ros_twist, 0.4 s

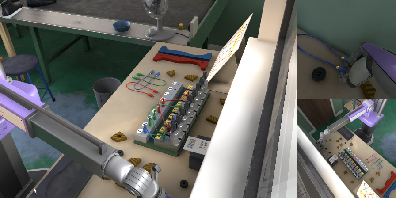R 934 -95 22, 8 17 -98, 100 -4 7, 6, tips 15 30 122, 15 65 123, 7 36 86, -8 32 78, -18 32 70. Base. Camera 1101 -645 962, -34 71 -61, 92 40 -4

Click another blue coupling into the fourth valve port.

twist: {linear: {x: -0.002, y: 0.006, z: -0.029}, angular: {x: 0.00, y: 0.00, z: 0.00}}
gripper: {position: 0.002}
thumb: {thumb_x: 0.000, thumb_y: -0.002, thumb_z: 0.002}
index: {index_x: 0.001, index_y: -0.003, index_z: -0.001}
middle: {middle_x: 0.000, middle_y: 0.000, middle_z: 0.000}
ring: {ring_x: 0.000, ring_y: -0.001, ring_z: 0.003}
little: {little_x: 0.000, little_y: 0.000, little_z: 0.000}
cmd_vel: {linear: {x: 0.000, y: 0.000}, angular: {z: 0.000}}
